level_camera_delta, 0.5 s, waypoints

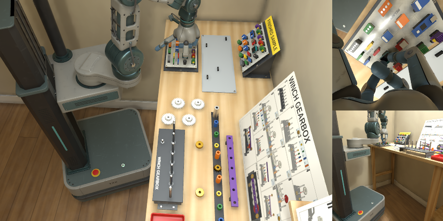R 80 880 970, 0 100 1, 100 0 -7, 84, tips 0 -126 136, 13 0 153, 0 -23 110, -14 0 154. Base. Camera 1725, -1 81 59, 100 1 0

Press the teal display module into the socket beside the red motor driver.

R500508500500500500500t500500500i487500492m500500500r515500491 B500500500
